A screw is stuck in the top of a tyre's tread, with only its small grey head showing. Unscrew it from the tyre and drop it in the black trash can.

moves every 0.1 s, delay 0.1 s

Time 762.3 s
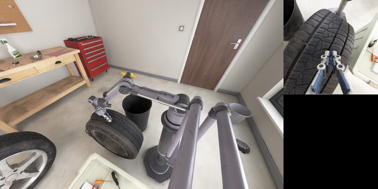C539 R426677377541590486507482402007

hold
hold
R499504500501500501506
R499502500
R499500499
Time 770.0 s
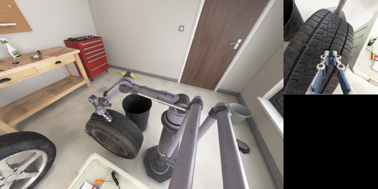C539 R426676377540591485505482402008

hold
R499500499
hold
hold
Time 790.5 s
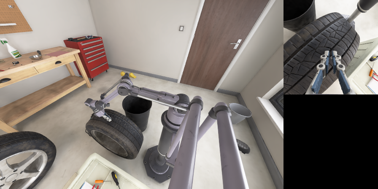C539 R426676377543590501536484408008

hold
hold
R500500501
R500500502
R500500501
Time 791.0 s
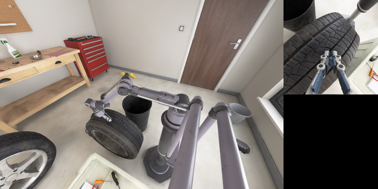C539 R426676377543590501536484408008

R501501499
R501501498
hold
hold
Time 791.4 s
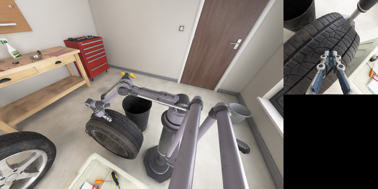C539 R426676377543590501536484408008

hold
R499499501
R499499502
hold
R501500499
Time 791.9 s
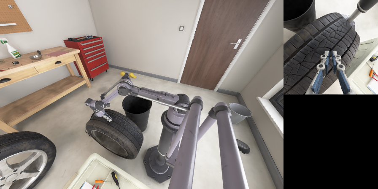C539 R426676377543590501536484408008

hold
hold
hold
R500501500
R500502500
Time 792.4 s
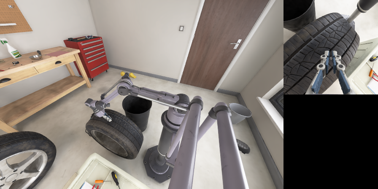C539 R426676377543590501536484408008

R500503500
R499502500
R499503501
R499503501
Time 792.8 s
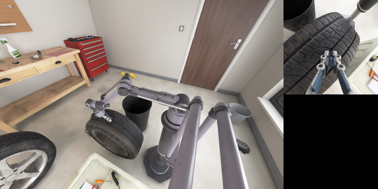C539 R426677377543590501536484408008

R498504502
R498504502501500501500
R498505501
R499505501
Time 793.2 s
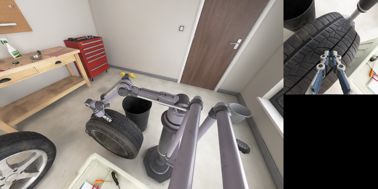C539 R426677377543590501536484408009

hold
hold
R498498500500500501504
R499495499
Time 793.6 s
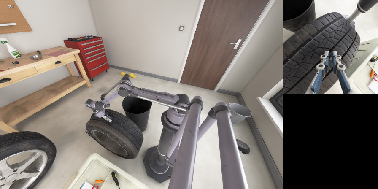C539 R426677377544590502536484408009

R500495499
R500497499500500501496
R500500500
hold
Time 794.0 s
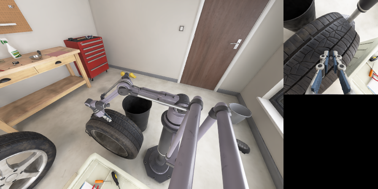C539 R426676377543590502536484408008

hold
R500500501
R499500502
R498500503
R499500501
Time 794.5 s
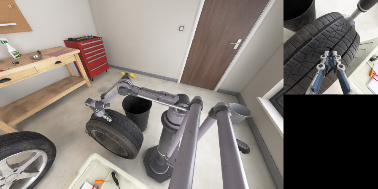C539 R426676377543590501536484408008

R501501499
hold
hold
hold
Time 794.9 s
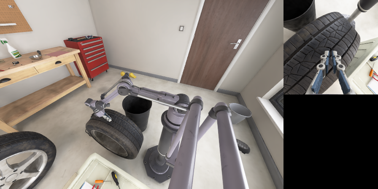C539 R426676377543590502536484408008

R500500500
hold
hold
R501500499
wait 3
R500501500
R500502500
R499503500
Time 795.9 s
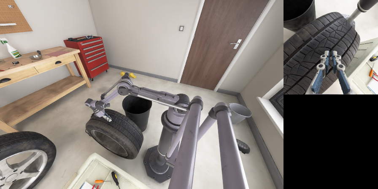C539 R426676377543590502536484408008

hold
R498504501
R498505501
hold
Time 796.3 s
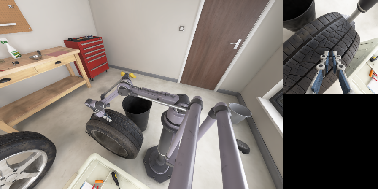C539 R426676377543590501536484408009

hold
hold
R499501500
R499498500
R499497501
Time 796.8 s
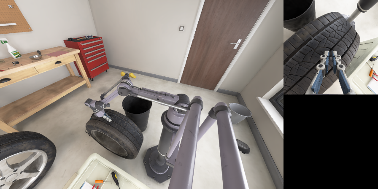C539 R426676377543590501536484408009

R499498502
R501500501
R502501499
R501500498
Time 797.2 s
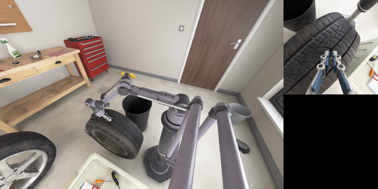C539 R426676378543590502536484408008

hold
hold
hold
R499500502
R498500503
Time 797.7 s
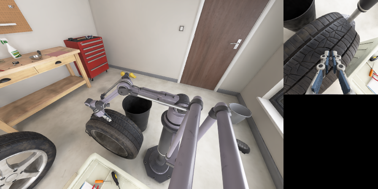C539 R426676377543590502536484408008

R499500501
R501500499
R501500498
hold
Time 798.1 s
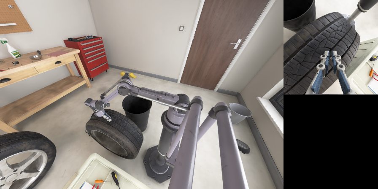C539 R426676378543590502536484408008

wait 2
R500501500
hold
R500502501
R500502501
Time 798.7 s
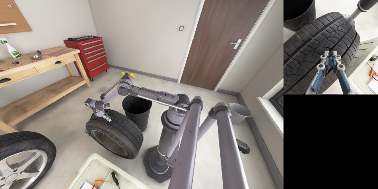C539 R426676377543590502536484408008

R499502501
R499503501
R498504501
R498505501
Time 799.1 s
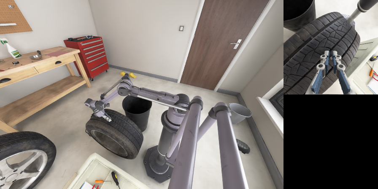C539 R425676377543590501536484408009

hold
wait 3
R499506501501500501491
R499508500
R499509500
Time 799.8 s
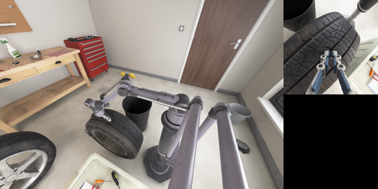C539 R425676378543590501536484408009

hold
hold
hold
R500509500
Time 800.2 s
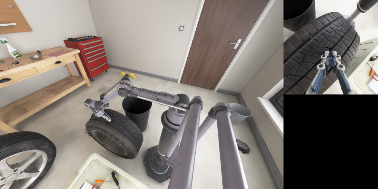C539 R425676377544590501536484408006

hold
hold
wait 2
R499509501501492501500
R498509501502484500500
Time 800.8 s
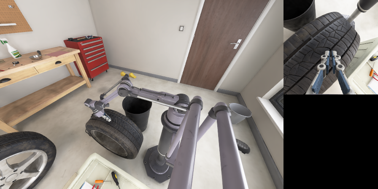C539 R425676377544590501536484408006

R498509500503481500500
R497509500503481501500
R497509500502481501500
R498509499502482501500
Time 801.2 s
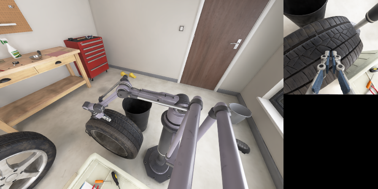C539 R424676377543589515557486419006

R499509499501488501500
R497507496
hold
hold
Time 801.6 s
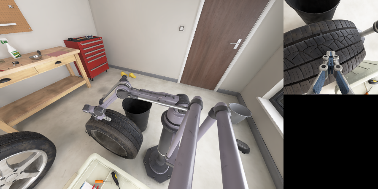C539 R425678378540588524570487430000

R497502497499499502510
R498500498499499502507
R499496499
R499494499499501501500
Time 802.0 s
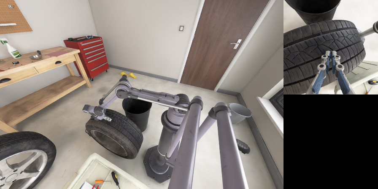C539 R425678378540588524570487430005

R500494500499508501500
R500495499498515501500
R503498499498518501500
R503500499498518501500
